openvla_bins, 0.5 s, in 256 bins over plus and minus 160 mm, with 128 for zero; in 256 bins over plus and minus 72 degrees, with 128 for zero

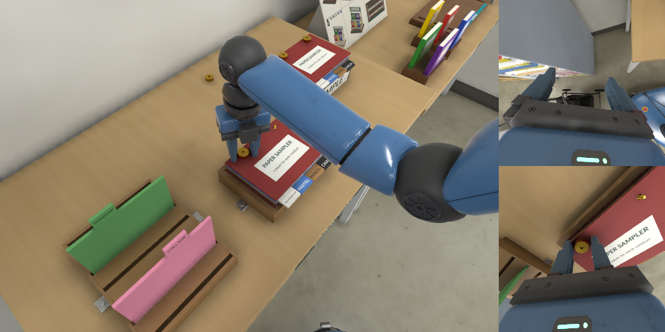R -13 -31 673, -1 59 80, 96 -22 18, 35. L -184 395 166, -65 37 67, 69 -10 72, 94. Base. Camera 611, 2 -59 -81

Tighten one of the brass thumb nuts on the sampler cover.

129 128 128 128 125 124 1 128 128 128 128 128 128 255 128 128 128
